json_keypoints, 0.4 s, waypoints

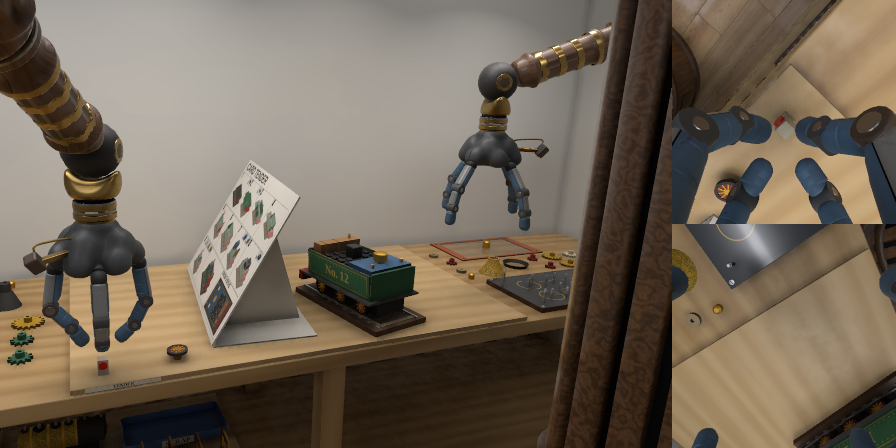R 568 -200 198, 0 0 -100, -24 97 0, 195, tips 0 -107 179, 107 0 179, 0 107 179, -107 0 179. L 436 602 78, 0 0 -100, 1 100 0, 35, tips 0 27 179, 28 0 178, 0 -28 179, -28 0 179. Base. Camera -449 611 479, 88 -39 -25, -40 -92 5
{"right": {"points": [567.5, -199.7, 317.9, 593.8, -304.4, 198.4, 541.7, -96.0, 197.4], "thumb": [0.0, -107.4, 178.8], "index": [107.1, 0.2, 179.0], "middle": [-0.2, 107.1, 179.0], "ring": [-107.3, -0.1, 179.1]}, "left": {"points": [436.0, 601.0, 197.9, 436.0, 628.9, 78.0, 435.4, 574.2, 77.8], "thumb": [0.0, 26.7, 178.5], "index": [27.5, -0.1, 178.4], "middle": [0.2, -27.6, 178.7], "ring": [-27.6, 0.2, 178.7]}, "base": [0.0, 0.0, 0.000]}

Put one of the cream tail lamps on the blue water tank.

{"right": {"points": [567.5, -199.7, 317.9, 593.8, -304.4, 198.4, 541.7, -96.0, 197.5], "thumb": [0.0, -107.8, 178.5], "index": [106.6, 0.1, 179.0], "middle": [-0.2, 107.2, 178.9], "ring": [-107.0, -0.1, 178.8]}, "left": {"points": [435.0, 602.3, 152.3, 435.4, 628.9, 32.3, 434.4, 575.4, 32.3], "thumb": [0.0, 26.5, 178.6], "index": [26.6, -0.2, 178.3], "middle": [0.2, -26.6, 178.7], "ring": [-26.2, 0.2, 178.7]}}
